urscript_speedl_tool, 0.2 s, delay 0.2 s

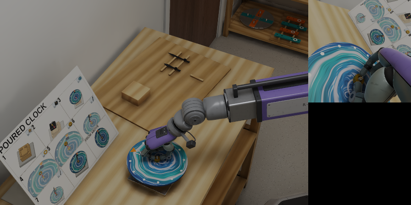R 17 1299 1048, 1 100 -1, -100 1 -7, 0, tips 18 33 105, 18 62 103, 7 32 73, -8 28 66, -17 31 58. Base. Camera 1369, 0 70 71, 100 -1 0

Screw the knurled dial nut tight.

speedl(in_tool([0.001, -0.002, -0.001, 0.00, 0.02, 2.05]), a=5)
rq_move(255)
set_thumb([0.000, 0.000, 0.000])
set_index([0.000, 0.000, 0.000])
set_middle([0.000, -0.001, 0.006])
set_ring([0.000, 0.001, 0.005])
set_little([-0.001, 0.002, 0.006])
set_base([0.000, 0.000, 0.00])
